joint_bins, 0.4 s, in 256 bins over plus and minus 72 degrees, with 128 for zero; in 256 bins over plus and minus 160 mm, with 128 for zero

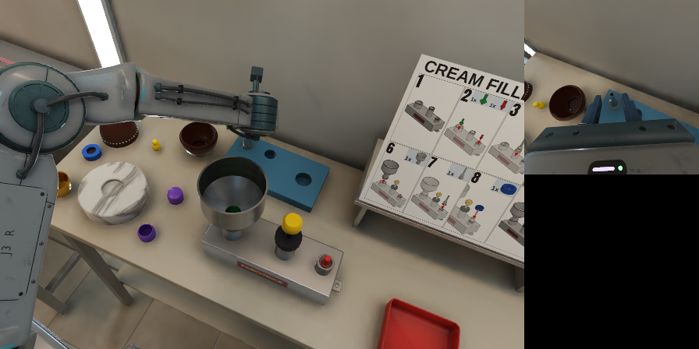R joints -29 53 -50 88 94 55 84, 753 72 137, 53 40 -75, 58 -81 -1, 37. Torso joints 548. Camera 219 -242 765, 53 26 -81, 51 -86 6

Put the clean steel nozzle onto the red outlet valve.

130 133 131 124 132 125 126 85 128
